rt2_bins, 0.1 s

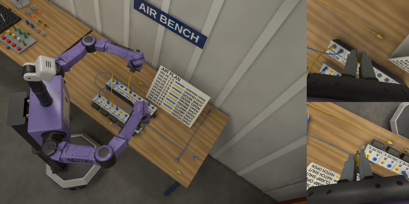R 569 -110 228, 10 -10 -99, -97 19 -12, 13. L 563 322 225, -12 24 -96, 88 -42 -21, 13. Base. Camera 379 -689 1657, 18 45 -87, 98 -18 11

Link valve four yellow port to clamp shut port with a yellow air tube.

0 127 130 126 133 127 125 255 128 128 127 123 131 124 255 128 128 128
